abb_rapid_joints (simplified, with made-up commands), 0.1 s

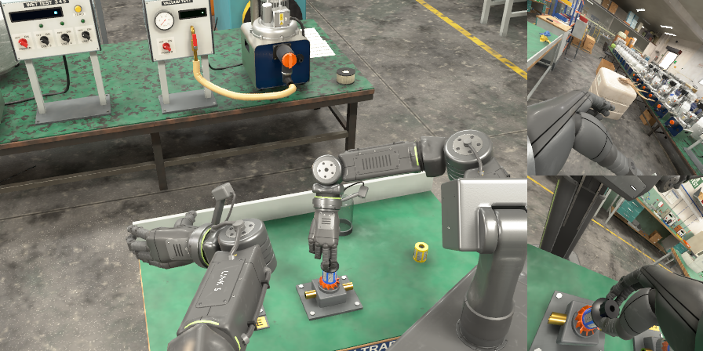R joints 107 43 -118 85 142 -78 -98, 481 -180 122, 0 0 -100, -60 80 0, 23, tips 12 21 104, 20 55 106, 5 56 105, -8 34 55, -18 32 50. L joints -9 132 40 130 65 -66 172, 505 210 446, 84 -42 -34, -42 -90 8, 81, tips 13 10 103, 18 -89 104, 3 -89 105, -11 -90 102, -24 -88 86. Torso joints 670. Base. Camera -161 595 1058, 61 -55 -57, -69 -72 -3
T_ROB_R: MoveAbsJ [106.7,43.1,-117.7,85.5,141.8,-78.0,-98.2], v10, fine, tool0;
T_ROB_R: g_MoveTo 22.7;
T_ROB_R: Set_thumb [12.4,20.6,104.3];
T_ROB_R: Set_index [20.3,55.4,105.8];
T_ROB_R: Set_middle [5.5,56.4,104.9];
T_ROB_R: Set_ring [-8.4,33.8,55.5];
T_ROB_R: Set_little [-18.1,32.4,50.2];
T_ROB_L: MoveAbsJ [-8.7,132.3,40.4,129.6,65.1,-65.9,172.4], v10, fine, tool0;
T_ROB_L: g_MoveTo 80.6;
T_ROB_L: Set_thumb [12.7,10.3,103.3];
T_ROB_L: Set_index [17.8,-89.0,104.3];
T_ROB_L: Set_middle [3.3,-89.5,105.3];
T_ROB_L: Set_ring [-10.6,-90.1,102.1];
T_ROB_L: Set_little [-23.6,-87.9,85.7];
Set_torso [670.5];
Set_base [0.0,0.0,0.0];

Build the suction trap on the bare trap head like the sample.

T_ROB_R: MoveAbsJ [110.1,49.4,-120.7,93.7,140.6,-63.6,-80.5], v400, fine, tool0;
T_ROB_R: g_MoveTo 22.4;
T_ROB_R: Set_thumb [13.4,20.6,104.3];
T_ROB_R: Set_index [20.3,53.4,104.8];
T_ROB_R: Set_middle [5.5,57.4,104.9];
T_ROB_R: Set_ring [-8.5,33.9,54.7];
T_ROB_R: Set_little [-17.9,32.4,50.3];
T_ROB_L: MoveAbsJ [-8.8,132.4,40.4,129.6,65.1,-65.9,172.5], v10, fine, tool0;
Set_base [0.0,-0.1,0.0];
